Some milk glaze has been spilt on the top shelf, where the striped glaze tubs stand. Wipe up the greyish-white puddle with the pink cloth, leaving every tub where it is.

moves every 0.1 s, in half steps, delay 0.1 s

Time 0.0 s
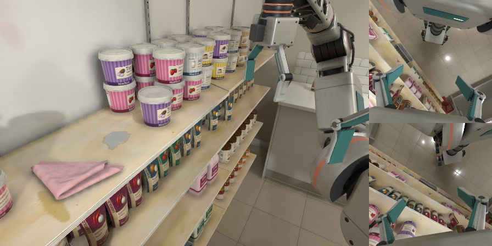C530 R553555394500600500524500403144e613534433 L563555301500600500524500403144e611527243

hold
R492502497499500501500
R477504492499498504491
R449508483496496510500
R418512475494494514493
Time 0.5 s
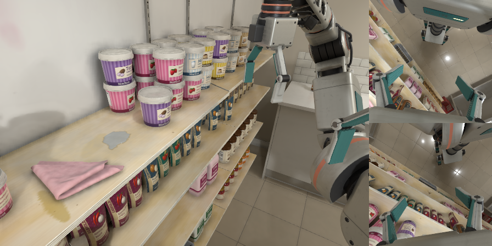C530 R551555394499600500524500403135e612534434 L563555301500600500524500403144e611527243

R392518466492494520500
R376520461490492524493
R368520456489492525500e405534507
R366520453487492527494e408532502
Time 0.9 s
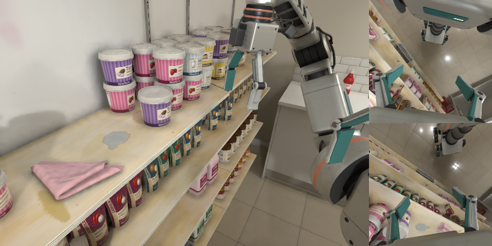C530 R534558389489599496528499404121e600537435 L563555301500600500524500403144e611527243

R364520455487492527500e415532497
R364522455489492528493e422530493
R363522456489492528500e428530490
R364520455489492528493e429530489
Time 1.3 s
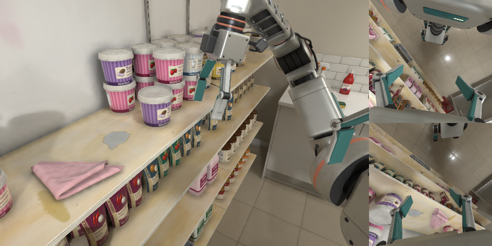C530 R513561381476596490532498405108e586541434 L563555301500600500524500403144e611527243

R363520453489490528500
R363520453489490528493
R363520453489490528500
R364520455489492528493e436534479
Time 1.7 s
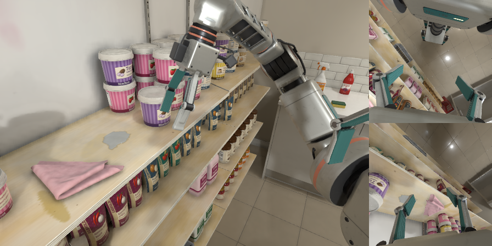C530 R491564374463591483537498407094e575545431 L563555301500600500524500403144e611527243

R363520456487492530500
R363520456487492530493
R363520456489490528500
R363518453490490530494e436540465
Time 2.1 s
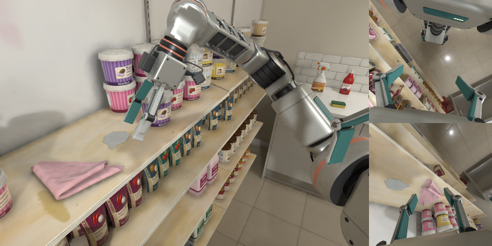C530 R470567367452584475542497409080e564550427 L563555301500600500524500403144e611527243

R368518456489492528500
R376518458490492527500
R397516468492494523500
R424510475494496517500
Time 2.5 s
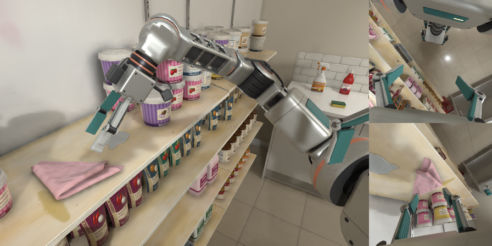C530 R449571360442575469547499411073e554556420 L563555301500600500524500403144e611527243

R453506484496498513500
hold
R492500497
hold
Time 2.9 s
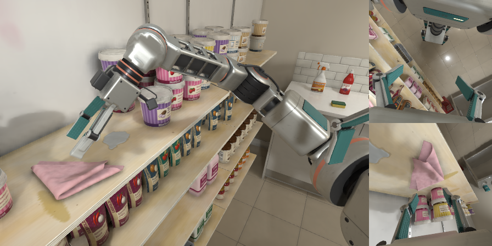C530 R441572358438571466548500412074e550559416 L563555301500600500524500403144e611527243

hold
R499502499
R489518497
R479538496501500499500
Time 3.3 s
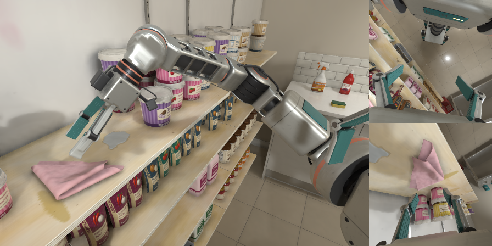C530 R441572358438571466548500412073e550559416 L563555301500600500524500403144e611527243

R469560494
R465572493e473534496
R469574494501500499500
R479566496
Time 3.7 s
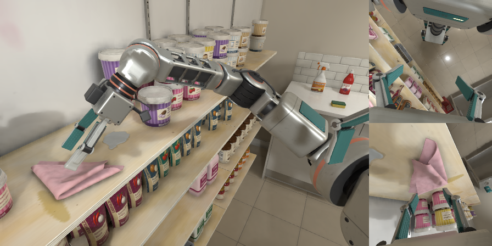C530 R436581357438571467548500412073e547562416 L563555301500600500524500403144e611527243

R487556499
R494548500
R497534500
R500520500
